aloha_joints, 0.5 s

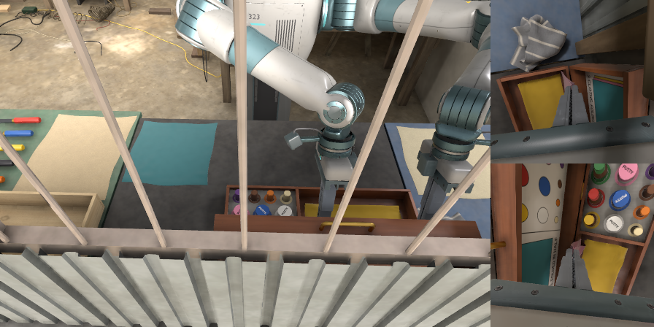R joints 115 -7 -118 60 -71 68 -28, 760 109 140, 35 0 -94, -94 0 -35, 2. L joints 113 43 -110 85 -86 72 -49, 760 328 140, 34 0 -94, 94 0 34, 2. Torso joints 554. Base. Camera 1144 -45 784, -64 -3 -77, -3 100 -1
[1.978, 0.751, -1.926, 1.478, -1.502, 1.260, -0.861, 0.02, 2.005, -0.123, -2.058, 1.041, -1.234, 1.188, -0.490, 0.02, 0.554, 0.000, 0.000, 0.000]

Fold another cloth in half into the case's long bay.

[1.971, 0.809, -1.942, 1.609, -1.541, 1.248, -0.782, 0.00, 2.020, -0.094, -2.077, 1.198, -1.255, 1.139, -0.377, 0.00, 0.554, 0.000, 0.000, 0.000]
